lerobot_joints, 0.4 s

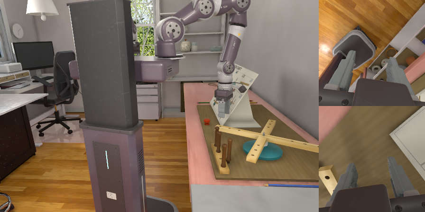R joints 57 58 11 125 3 -15 -134, 202 -415 113, -1 -1 -100, 96 -28 0, 55. L joints 0 26 15 105 0 34 40, 443 189 313, 0 0 -100, 64 -76 0, 56. Torso joints 828. Base. Camera -829 -474 472, 89 34 -30, 35 -94 -4
{"right_j1.pos": 57.4, "right_j2.pos": 58.3, "right_j3.pos": 11.3, "right_j4.pos": 124.5, "right_j5.pos": 3.0, "right_j6.pos": -14.7, "right_j7.pos": -134.3, "right_grip.pos": 59, "left_j1.pos": 0.3, "left_j2.pos": 26.1, "left_j3.pos": 14.8, "left_j4.pos": 104.9, "left_j5.pos": 0.3, "left_j6.pos": 34.1, "left_j7.pos": 39.7, "left_grip.pos": 60, "t1.pos": 828.2, "forward.pos": 0.0, "left.pos": 0.0, "turn_left.pos": 0.0}

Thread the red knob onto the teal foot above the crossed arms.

{"right_j1.pos": 38.4, "right_j2.pos": 59.4, "right_j3.pos": 12.8, "right_j4.pos": 123.3, "right_j5.pos": 1.0, "right_j6.pos": -15.9, "right_j7.pos": -113.2, "right_grip.pos": 59, "left_j1.pos": 0.3, "left_j2.pos": 26.0, "left_j3.pos": 14.8, "left_j4.pos": 105.0, "left_j5.pos": 0.4, "left_j6.pos": 34.1, "left_j7.pos": 39.5, "left_grip.pos": 60, "t1.pos": 828.2, "forward.pos": 0.0, "left.pos": -0.2, "turn_left.pos": 0.0}
